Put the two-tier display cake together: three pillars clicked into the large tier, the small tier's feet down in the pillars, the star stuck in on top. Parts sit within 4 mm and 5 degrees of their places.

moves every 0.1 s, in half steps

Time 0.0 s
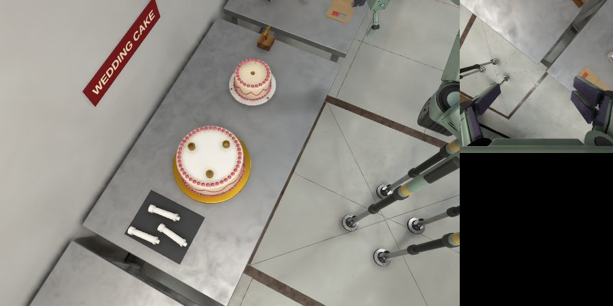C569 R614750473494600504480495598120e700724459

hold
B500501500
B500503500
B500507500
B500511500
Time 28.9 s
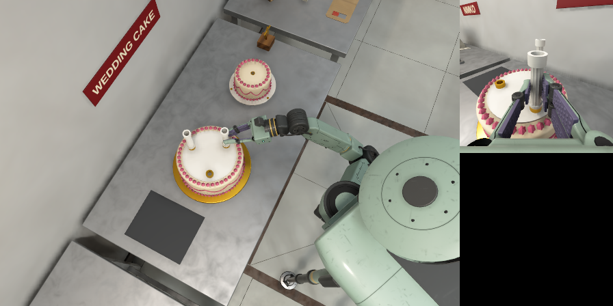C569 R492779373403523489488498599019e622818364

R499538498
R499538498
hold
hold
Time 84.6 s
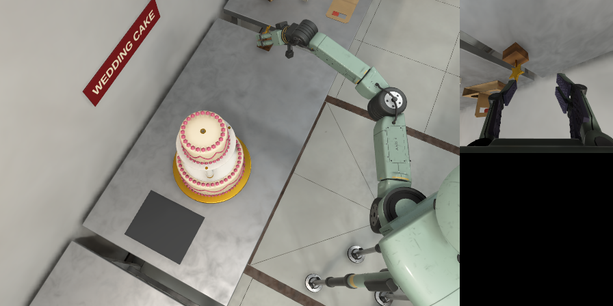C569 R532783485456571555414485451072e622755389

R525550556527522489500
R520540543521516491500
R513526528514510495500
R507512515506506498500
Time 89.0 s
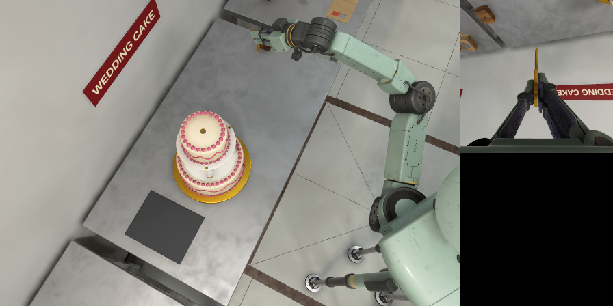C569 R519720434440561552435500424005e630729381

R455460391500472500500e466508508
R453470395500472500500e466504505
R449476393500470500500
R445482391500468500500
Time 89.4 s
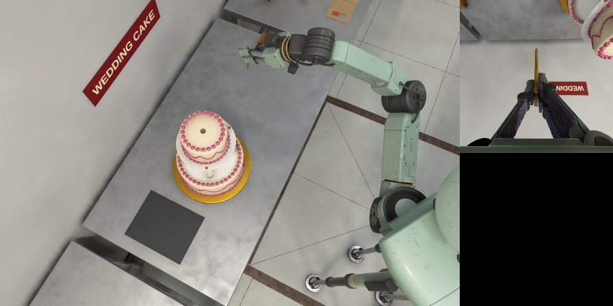C569 R508712409430561537454501411005e624729382

R441490396498468501500
R435500398498468501500
R432508398500466500500
R429516400500466500500
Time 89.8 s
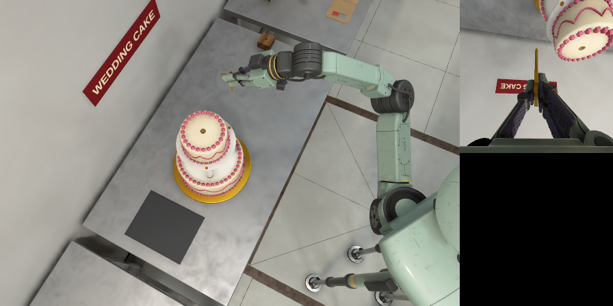C569 R498711390424561523472500404005e615729382

R426520406500466500500
R422528411500468500500
R424530417500470500500
R440526438500476503500
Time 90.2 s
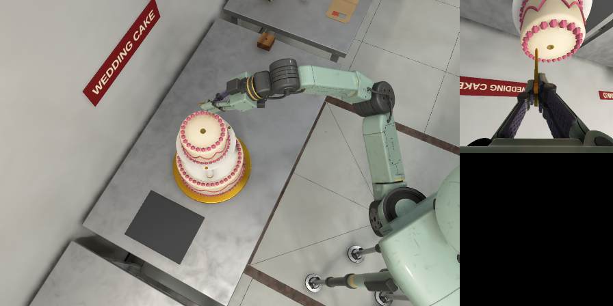C569 R482716371421561505495501400005e601732381

R457518457500482503500
R480510480
hold
hold
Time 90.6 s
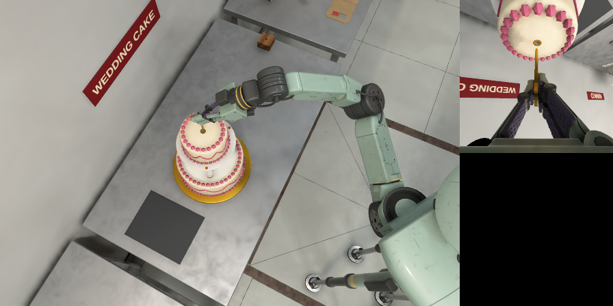C569 R475719363420560496505501400005e597734381

hold
R500500500
hold
R500502500
R500508500
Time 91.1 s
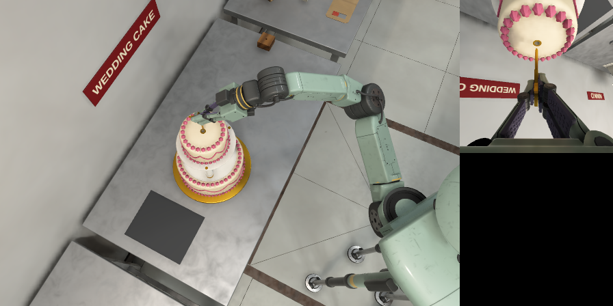C569 R475719363420560496505501400005e597734381

R500516500
R500522500
R500522500
R499518498500498500500
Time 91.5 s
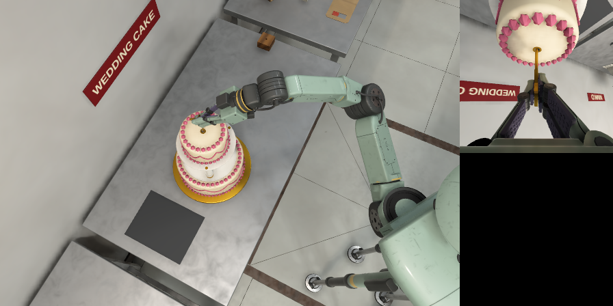C569 R475724363420560496505501400005e598736382

R500510500
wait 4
R501502502
hold
hold
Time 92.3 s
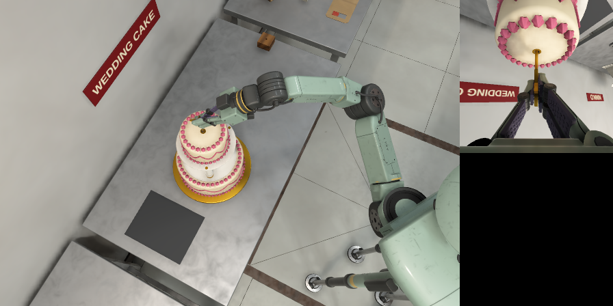C569 R475725363420560496506500400005e598737383

R501506502
R503514500
R503522500
R501528502
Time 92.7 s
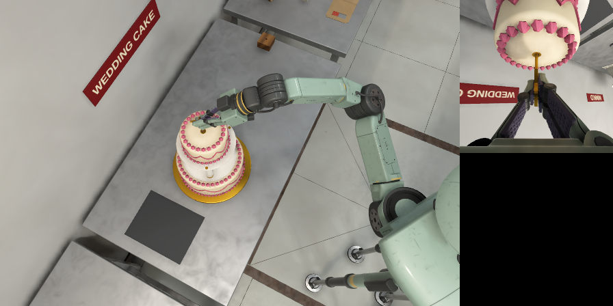C569 R475727363420559496506501400005e599739383

R501524502
R501518502
hold
R503504500
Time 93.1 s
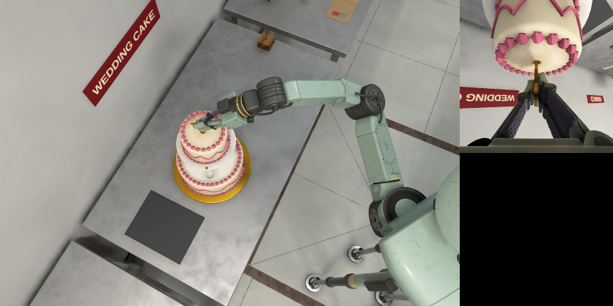C569 R475730363420560495506500400005e599740384

hold
hold
R501500502500500497526
R501498502
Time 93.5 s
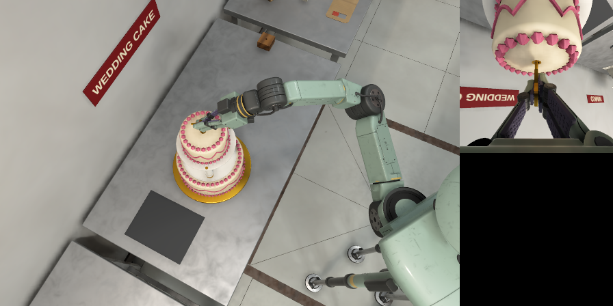C569 R475730363420559496506500400005e600740384

hold
hold
hold
hold
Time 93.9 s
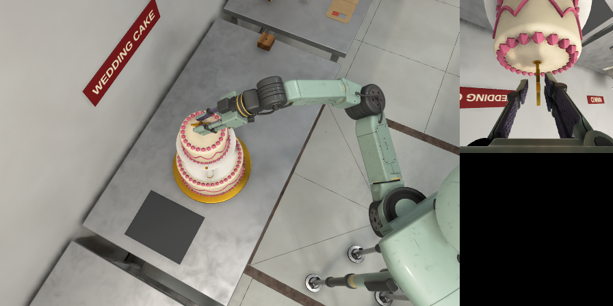C569 R475730363420560496506501400032e599740384

hold
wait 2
R510490500
R524478502500500500538
R544460502e524490502
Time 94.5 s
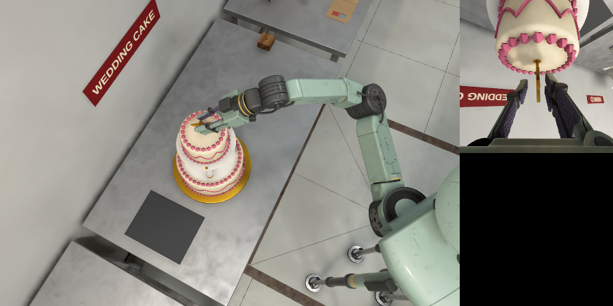C569 R477728363420560496506501400034e601739384

R557446502e531488501
R567436502
R568436504
R565436503
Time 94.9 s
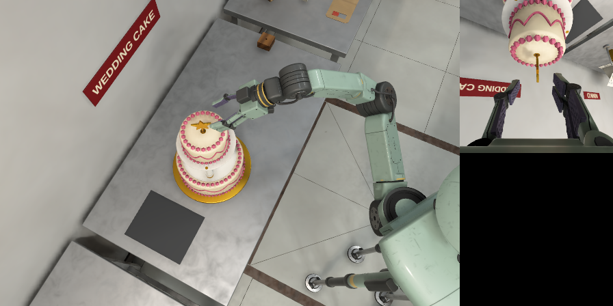C569 R490716364420560496506501400065e608735384

R562442503
R550452502
R534468502
R514484502
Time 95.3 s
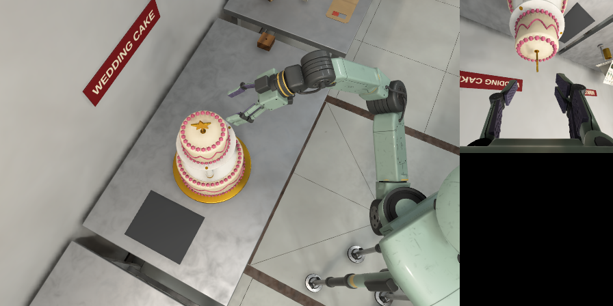C569 R500707364420560496506501400070e613731383

hold
R500500500
hold
hold
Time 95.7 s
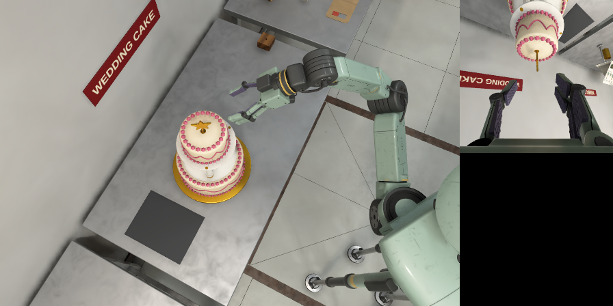C569 R501706365420560496506501400070e613731383

hold
hold
hold
hold
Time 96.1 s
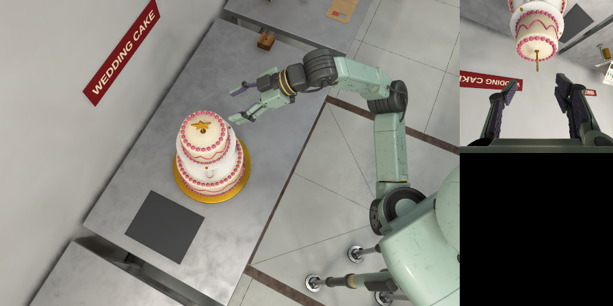C569 R501706365420560496506501400070e613731383

done
